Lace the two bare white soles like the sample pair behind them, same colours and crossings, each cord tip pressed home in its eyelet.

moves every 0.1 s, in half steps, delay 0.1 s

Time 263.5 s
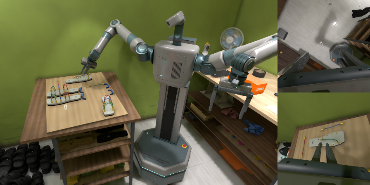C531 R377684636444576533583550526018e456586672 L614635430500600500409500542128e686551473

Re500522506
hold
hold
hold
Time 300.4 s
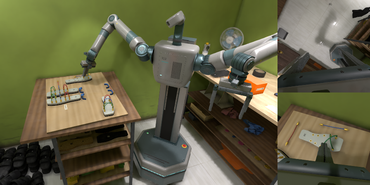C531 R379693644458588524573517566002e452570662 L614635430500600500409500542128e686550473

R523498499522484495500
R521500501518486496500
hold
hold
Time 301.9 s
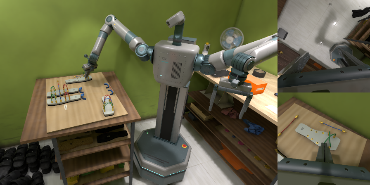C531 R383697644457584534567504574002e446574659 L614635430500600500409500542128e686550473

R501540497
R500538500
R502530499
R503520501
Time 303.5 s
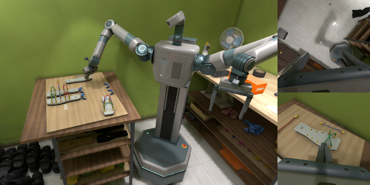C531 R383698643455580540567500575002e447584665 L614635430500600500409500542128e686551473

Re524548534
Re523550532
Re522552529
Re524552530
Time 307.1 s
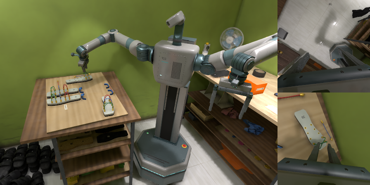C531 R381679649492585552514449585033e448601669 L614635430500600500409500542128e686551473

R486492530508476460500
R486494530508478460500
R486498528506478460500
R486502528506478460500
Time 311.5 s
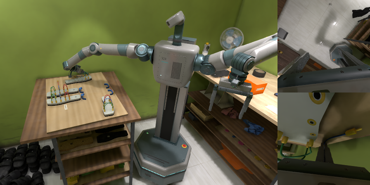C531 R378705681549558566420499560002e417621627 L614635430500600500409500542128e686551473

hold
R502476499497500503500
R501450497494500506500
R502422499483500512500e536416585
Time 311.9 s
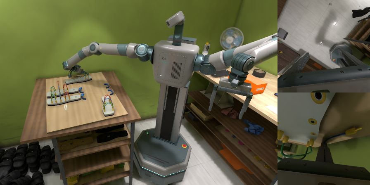C531 R378702680548559565420499560002e418617630 L614635430500600500409500542128e686551473

R503410497475500519500
R503410497474502529500
R503414495481506538500
R500426494491510543500
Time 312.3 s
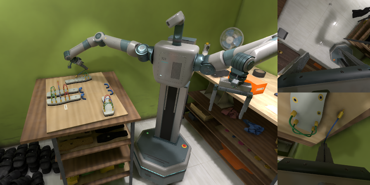C531 R378687680537574556421494561002e429601649 L614634431500600500409500542128e686551473

R499438490497512543500
R499446490501516544500e558454557
R498450488503518543500e556462549
R498452486503518543500
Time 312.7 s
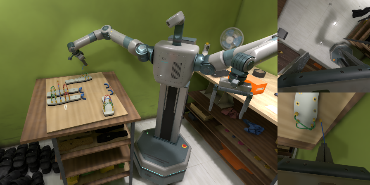C531 R377677678521582553430474567002e440591660 L614635430500600500409500542128e686551473

R496454482505520542500
R492458475505520542500
R491464471505522542500
R489474466503522543500
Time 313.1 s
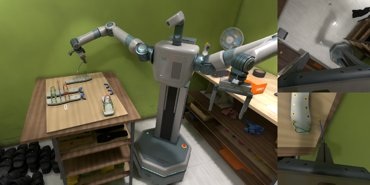C531 R376670674506584555448456573002e447586665 L614635430500600500409500542128e686551473

R486482463503524541500
R485490461503526541500
R485494459504526539500
R485496459504528539500e493512498
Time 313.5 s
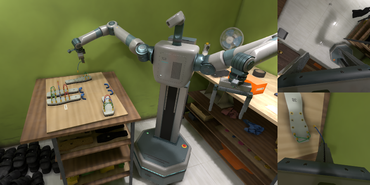C531 R373668667493582557473444578002e449585666 L614635430500600500409500542128e686551473

R486496458502528537500
R486496458502530537500
R485496461502530537500
R485498459503532537500
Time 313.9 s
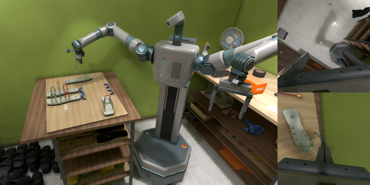C531 R370667659485579560500439579002e446587665 L614635430500600500409500542128e686551473

R485500461503532535500
R486510464504534532500
R489524472505534530500
R494540481507528523500
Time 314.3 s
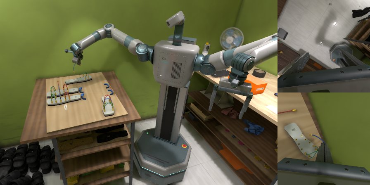C531 R367669653483574565528440575002e440591660 L614635430500600500409500542128e686551473

R499548490507520515500
R501542497
R503530501
R503520501
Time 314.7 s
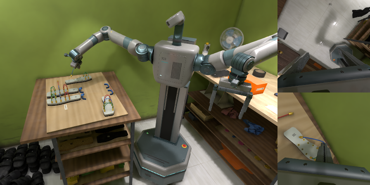C531 R366677652484570569538440570002e436594656 L614635430500600500409500542128e686551473

R503516501
R503516501499500503500
R503518501497500505500
R504516501487500513500
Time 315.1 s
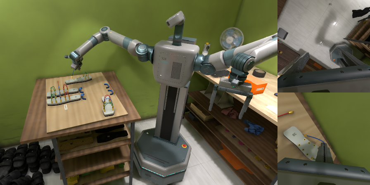C531 R366681652483571569539441570002e435595655 L614635430500600500409500542128e686551473

R505514503480500521500e536496539
R508512506472500530500
R508514504467500534500
R508514504465500534500
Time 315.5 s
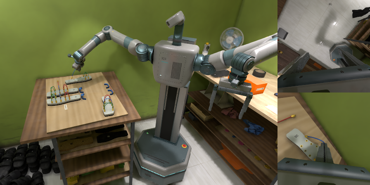C531 R367683652472576558547458578002e443594663 L614634430500600500409500542128e686551473

R508514504465500534500
R506514504467500534500
R506514504469500533500
R505518503471500528500
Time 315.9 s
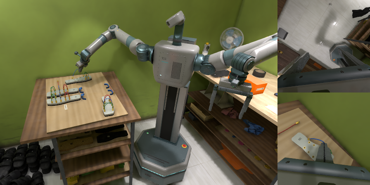C531 R367686653456579543553485583002e455594673 L614635430500600500409500542128e686551473

R505522503476500524500
R504532501
R503538501e507532510
R503530501e499520503
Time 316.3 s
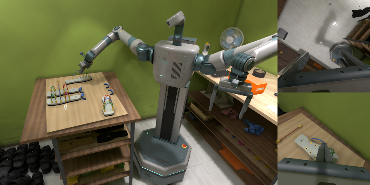C531 R368692653447578535554499584002e460598678 L614635430500600500409500542128e686551473

hold
hold
hold
hold
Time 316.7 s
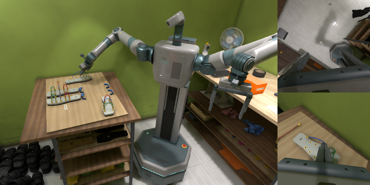C531 R368694653447578535554499584002e460600678 L614635430500600500409500542128e686551473

hold
hold
R508502493
R515504487
R515504487
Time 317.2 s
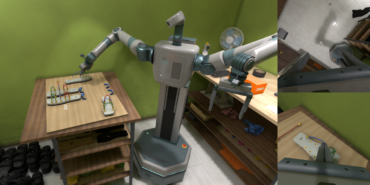C531 R369694652447578535554499584002e460600678 L614635430500600500409500542128e686551473

R509504495
R503508501
R499512503497500499500
R497508503494500489500
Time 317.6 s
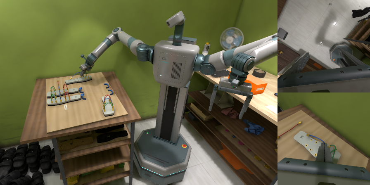C531 R370696652447578535554499584002e459600677 L614635430500600500409500542128e686551473

R497506505488500476500
R494504506484500469500
R492504507481500466500
R491506505481500466500
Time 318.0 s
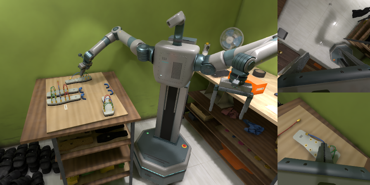C531 R369696652460587528554497584002e457597675 L614635430500600500409500542128e686551473

R493510504483500468500
R496510501488498476500
hold
hold
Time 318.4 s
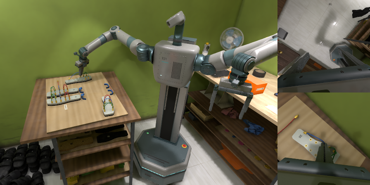C531 R367696653473594522553496584002e454596673 L614635430500600500409500542128e686551473

hold
hold
R504514501
R504522501
R504534499
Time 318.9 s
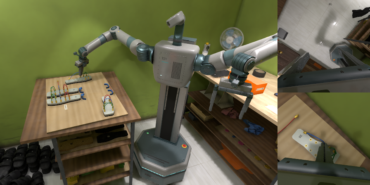C531 R367696653472594522553496585002e454596673 L614635430500600500409500542128e686551473

R504546499
R506548498
R507542496
R506524494
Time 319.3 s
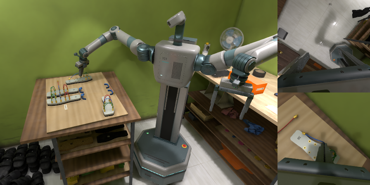C531 R368699653475595520553496585000e452597672 L615635430500600500409500542128e686551472

R496498499
R501478504
hold
hold
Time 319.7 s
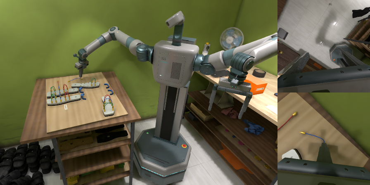C531 R368700653474594521553496585000e453597672 L614634430500600500409500542128e686551473

hold
R498498501
hold
hold
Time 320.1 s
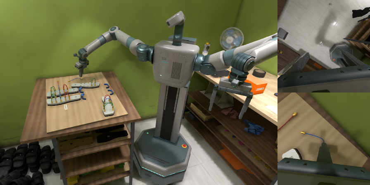C531 R367699653474594521553496585000e453597672 L614634430500600500409500542128e686551473

hold
R503496501500500500518
R503498501
hold
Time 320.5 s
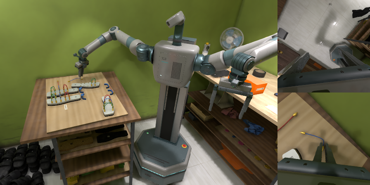C531 R367699653474594521553496585018e453597672 L614635430500600500409500542128e686551473

hold
R504490499
R509470495
R512452492497504503500
R511454490489512506500
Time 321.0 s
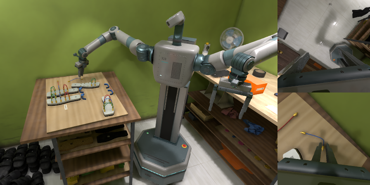C531 R368697652474594521553496585018e454595673 L614635430500600500409500542128e686551473

R508464493484522509508
R504478494478530511500
R501484496475534512500
R497488497472534511500
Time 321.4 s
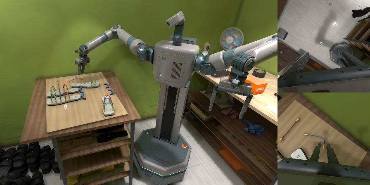C531 R369691650471595516564507577026e459595676 L614635430500600500409500542128e686551473

R496490499472534511500
R493492498472534511500e528528520
R493496498471534509500
R491498499471534509500
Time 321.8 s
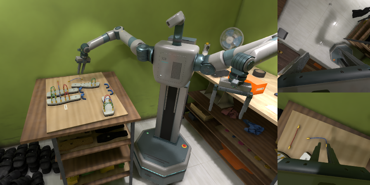C531 R368689650467594506577523559026e463599680 L614635430500600500409500542128e686551473

R489498499471534507500
R489498499471534507500
R491498499470534505500
R491498497470534505500
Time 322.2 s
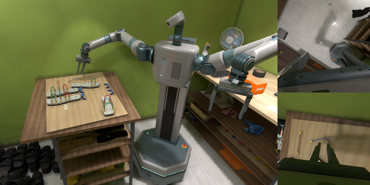C531 R366690650463593497586535536026e467604682 L614635430500600500409500542128e686551473

R491500499470534504500
R489500499468534504500
R489500499468532504500
R491500499469532502500
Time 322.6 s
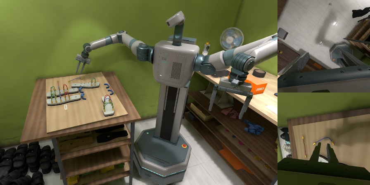C531 R363690649460591487590542510026e470609684 L614635430500600500409500542128e686551473

R491500499468532500500
R491500497468532500500e514542506
R491500499468532500500e514540506
R491500497468532498500
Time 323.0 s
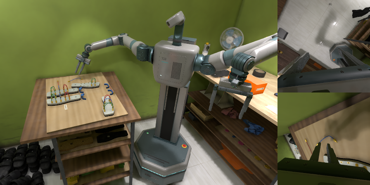C531 R361690649456587478590541484026e472616685 L614634430500600500409500542128e686551473

R491500499466530498500
R489500499465530497500
R489502499465530497500
R491502499467530494500
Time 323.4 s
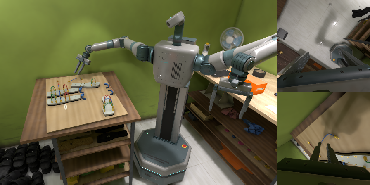C531 R359691648453583469585534460026e474622685 L614635430500600500409500542128e686551473

R491502499467530494500
R491502499466528492500
R491502497466528492500
R491502497466526492500
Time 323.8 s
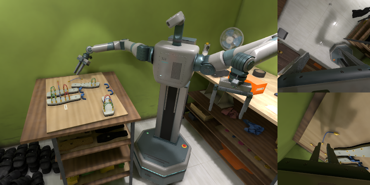C531 R358692648450578461577520440026e475628685 L614635430500600500409500542128e686551473

R491502497468524493500
R489504497473520494500
R489504497477516495500
R491502499486510496500
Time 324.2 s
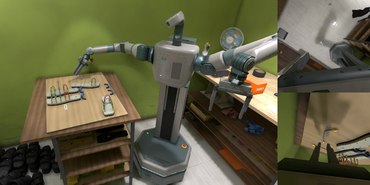C531 R355692647447572455568504427026e475633684 L614635430500600500409500542128e686551473

hold
hold
hold
hold
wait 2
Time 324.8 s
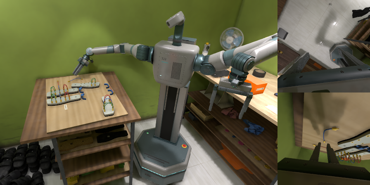C531 R354693647447571453566500425026e474634683 L614635430500600500409500542128e686551473

R504496501
hold
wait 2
R485520486
R470542472
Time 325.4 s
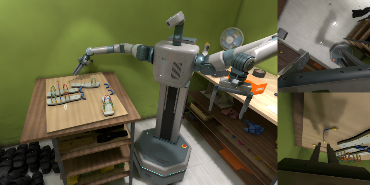C531 R355693647447571453566500425026e474634683 L614635430500600500409500542128e686551473

R458556461
R461556462
R469544470
R479530480
